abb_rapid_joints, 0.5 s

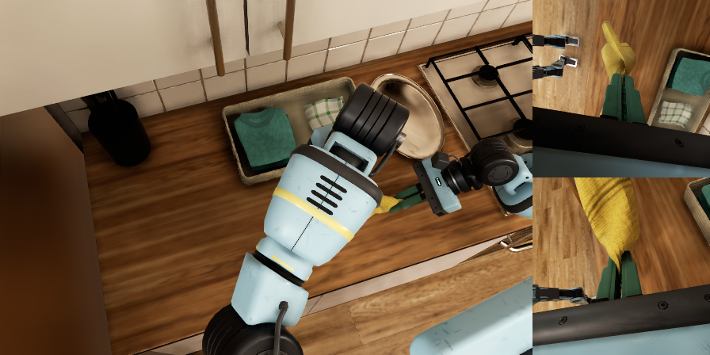R joints 81 34 -50 102 99 -70 -29, 490 -38 1121, 4 81 -59, 100 -5 -1, 4. L joints 148 18 -105 69 -61 113 -42, 489 158 1315, -1 21 -98, 100 0 0, 2. Torso joints 477. Base. Camera 265 317 1944, 40 -13 -91, -29 -96 1
T_ROB_R: MoveAbsJ [81.4,34.1,-50.0,102.1,98.8,-70.1,-28.5], vmax, fine, tool0;
T_ROB_R: g_MoveTo 3.9;
T_ROB_L: MoveAbsJ [148.5,17.7,-104.5,68.7,-60.9,113.1,-42.0], vmax, fine, tool0;
T_ROB_L: g_MoveTo 2.3;
Set_torso [476.7];
Set_base [0.0,0.0,0.0];

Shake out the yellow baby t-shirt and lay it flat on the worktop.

T_ROB_R: MoveAbsJ [74.9,29.7,-50.4,100.8,96.3,-62.2,-32.7], vmax, fine, tool0;
T_ROB_R: g_MoveTo 1.6;
T_ROB_L: MoveAbsJ [148.5,17.7,-104.5,68.7,-61.0,113.1,-42.0], vmax, fine, tool0;
T_ROB_L: g_MoveTo 0.0;
Set_base [-0.1,0.1,0.0];
